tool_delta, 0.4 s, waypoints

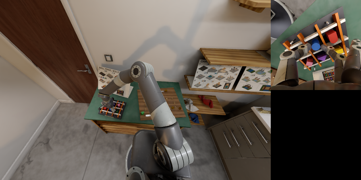R -257 867 421, -3 100 3, -72 -5 70, 30, tips 0 -27 175, 30 116 164, 0 26 178, -30 126 156. Base. Camera 1791, 0 79 61, 100 0 0

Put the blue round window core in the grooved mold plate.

R501500499500500500505t500496501i500503498m500500500r500500500 B500500500
